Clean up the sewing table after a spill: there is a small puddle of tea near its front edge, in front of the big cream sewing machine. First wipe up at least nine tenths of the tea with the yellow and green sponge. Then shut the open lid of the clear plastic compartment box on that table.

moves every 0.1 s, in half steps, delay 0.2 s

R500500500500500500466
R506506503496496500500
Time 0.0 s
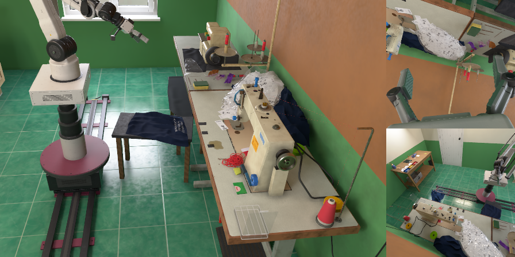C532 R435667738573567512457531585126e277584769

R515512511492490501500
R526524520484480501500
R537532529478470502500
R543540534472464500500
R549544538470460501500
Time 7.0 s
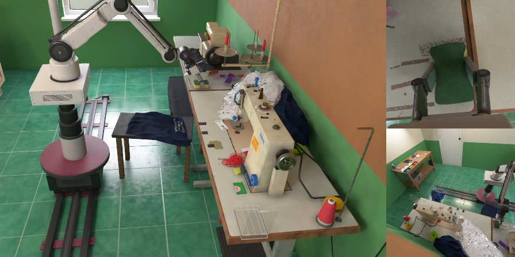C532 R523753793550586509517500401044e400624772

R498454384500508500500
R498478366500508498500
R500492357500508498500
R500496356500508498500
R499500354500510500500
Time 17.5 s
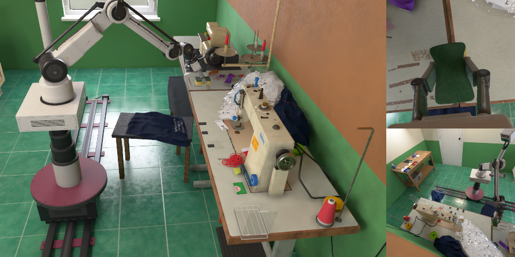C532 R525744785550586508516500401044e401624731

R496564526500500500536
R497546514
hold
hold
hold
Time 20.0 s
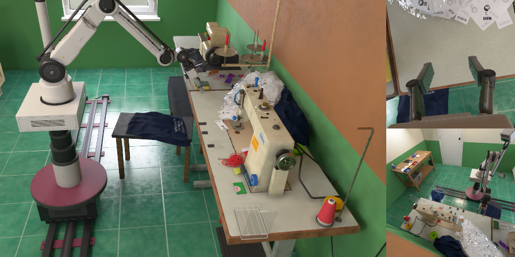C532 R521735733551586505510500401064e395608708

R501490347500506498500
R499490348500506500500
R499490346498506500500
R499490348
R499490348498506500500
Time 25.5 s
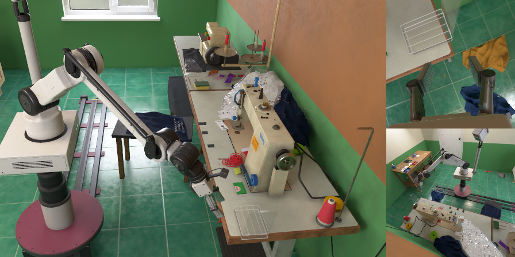C532 R532723479553585496491501400064e405622553

B499483500
hold
hold
hold
hold
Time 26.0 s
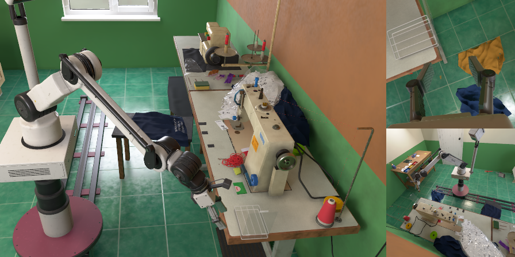C532 R534723469553585496491501400064e407622540

hold
hold
R524502502500500498500
R553506505
R583508511500500496500
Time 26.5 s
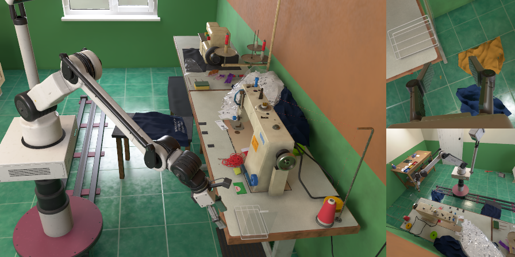C532 R534723469553585495491500400064e407623541

R604510513499502494478
R610510519497500492500
R609510525495498492500
R579508537490486495500
R550506550482472498500
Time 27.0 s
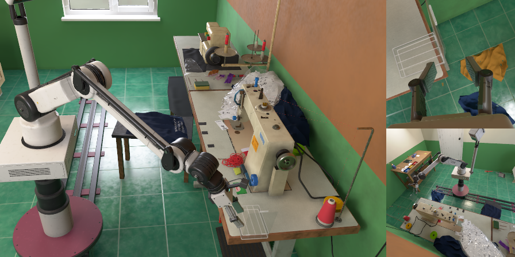C532 R551725472555583495491500400048e415632540

R525504554478462496500
R511506553476458496500
R504508552474456496500
R502512548474456496500
R502512546473456494500
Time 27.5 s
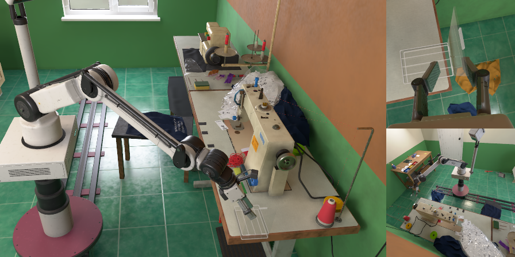C532 R560726481558581496511488401042e419636544

R502516544473456494500
R502518542473456494500
R500520542473458494500
R499522540473458494500
R499524538473458494500
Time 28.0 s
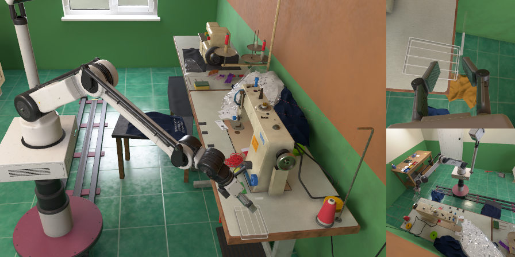C532 R560729490562579499538469413042e419633547

R499526536473458494500
R499528534471458492500
R499530534471458492500
R499534534471458492500
R499538532471458492500
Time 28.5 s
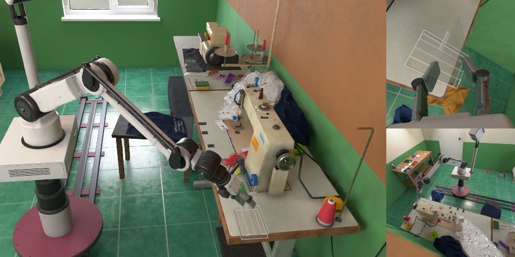C532 R560734497565576503559452435042e419632548

R497540530471458492500
R496540528469460493500
R494538525469462493500
R494534519471466492500
R491530513475472494500
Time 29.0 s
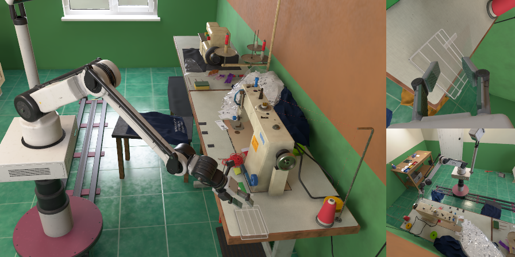C532 R559742504568573507571437468042e421635549

R487526509480478496500
R485524507484482497500
R482522506486486499500
R480522504488488499500
R478520502
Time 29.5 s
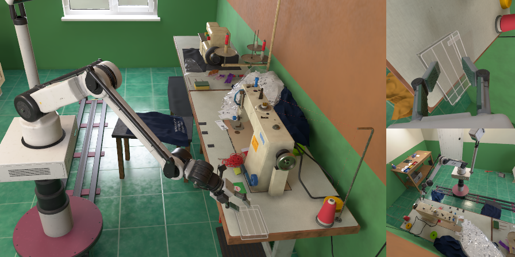C532 R557748506569572507572432489042e422636549

R478518500
R484514499
hold
hold
hold
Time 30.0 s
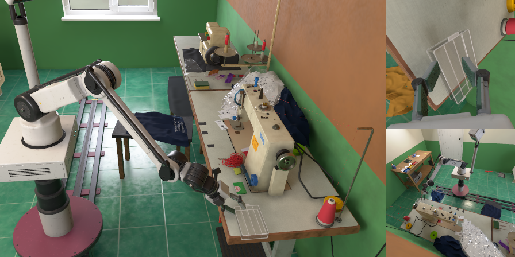C532 R553751506569572507572431494042e421635548

hold
R480488498500500504500
R457470496499500510540
R433442494499500516540
R421420493498498520540
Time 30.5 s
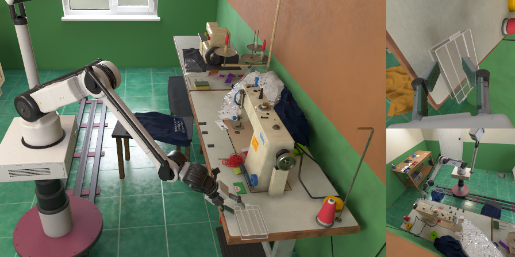C532 R552750506569573507573432494042e421635548

R419404491498500522540
R421400491498500524540
R431412492498500522535
R447428495497500516500
R468454497499500510500
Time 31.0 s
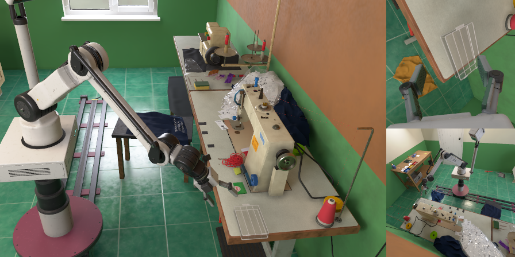C532 R537734505558581506582442495097e411619551

hold
hold
R498498500
hold
hold
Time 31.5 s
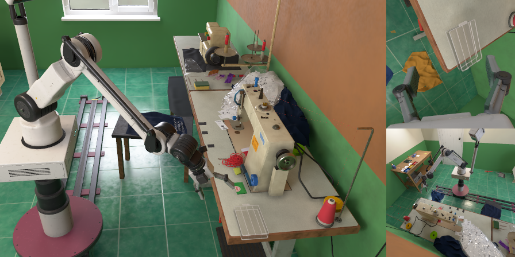C532 R531726504553585505585447495110e405612554

hold
hold
hold
hold
hold
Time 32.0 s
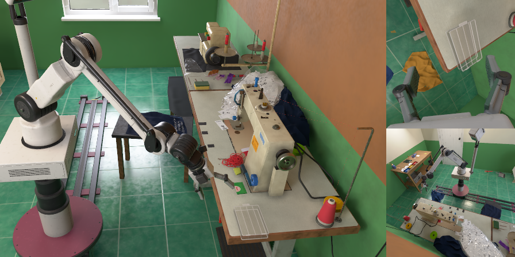C532 R531726504553585505585447495111e405612554

hold
hold
hold
hold
hold
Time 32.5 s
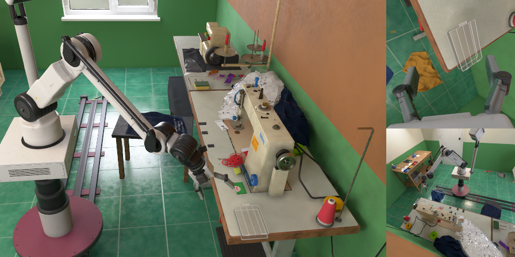C532 R531726504553585505585447495111e405612554

hold
hold
hold
hold
hold
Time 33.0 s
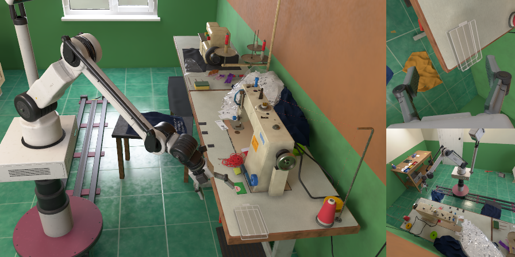C532 R531726504553585505585447495111e405612554

done
